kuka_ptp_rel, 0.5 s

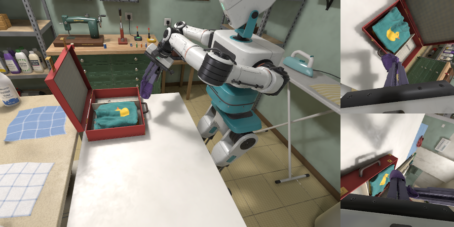R joints 90 68 -114 122 153 0 174, 486 -97 163, 51 78 -35, -11 46 88, 4. L joints 107 12 -91 97 -96 69 144, 493 -92 240, 39 -32 -87, 72 -48 50, 7. Torso joints 344. Base. Camera 618 729 681, -24 -74 -63, -96 26 7

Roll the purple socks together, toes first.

R: PTP_REL {A1 0.09, A2 0.02, A3 -0.08, A4 0.07, A5 -0.02, A6 0.05, A7 0.05}
R: GRIP(0.0)
L: PTP_REL {A1 -0.71, A2 2.31, A3 0.41, A4 2.74, A5 -0.13, A6 -1.16, A7 0.23}
L: GRIP(7.8)
